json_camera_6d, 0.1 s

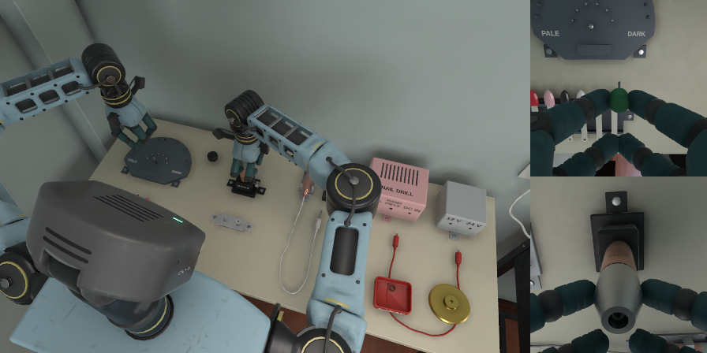R -39 -21 978, 2 56 83, 34 -78 52, 23, tips 19 -20 109, 19 19 109, -19 14 108, -19 -14 108. L -310 -92 897, 2 55 83, 95 24 -18, 8, tips 18 12 130, 19 -12 131, -19 -6 130, -19 6 130. Base. Camera 901, -2 -56 -83
{"right": {"position": [-0.039, -0.021, 0.978], "rotation": [-0.939, -0.273, 0.209, 0.343, -0.782, 0.520], "gripper": 0.023, "thumb": [0.019, -0.020, 0.109], "index": [0.019, 0.019, 0.109], "middle": [-0.019, 0.014, 0.108], "ring": [-0.019, -0.014, 0.108]}, "left": {"position": [-0.310, -0.092, 0.897], "rotation": [0.305, -0.796, 0.524, 0.952, 0.244, -0.184], "gripper": 0.008, "thumb": [0.018, 0.012, 0.130], "index": [0.019, -0.012, 0.131], "middle": [-0.019, -0.006, 0.130], "ring": [-0.019, 0.006, 0.130]}, "base": [0.000, 0.000, 0.000]}

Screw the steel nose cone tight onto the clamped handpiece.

{"right": {"position": [-0.039, -0.021, 0.978], "rotation": [-0.938, -0.274, 0.210, 0.345, -0.782, 0.520], "gripper": 0.004, "thumb": [0.019, -0.002, 0.094], "index": [0.019, -0.006, 0.085], "middle": [-0.019, -0.007, 0.087], "ring": [-0.019, 0.007, 0.087]}, "left": {"position": [-0.310, -0.092, 0.897], "rotation": [0.305, -0.796, 0.524, 0.952, 0.244, -0.183], "gripper": 0.000, "thumb": [0.018, 0.004, 0.127], "index": [0.018, 0.002, 0.125], "middle": [-0.019, 0.006, 0.124], "ring": [-0.019, -0.006, 0.124]}, "base": [0.000, 0.000, 0.000]}
